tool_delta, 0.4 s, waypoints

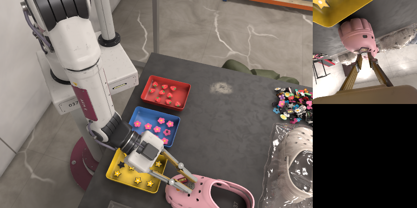R 78 714 237, 80 43 -42, 52 -12 85, 21. Camera 829, -1 82 58, 100 1 0

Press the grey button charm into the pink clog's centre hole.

R508499506500501500479
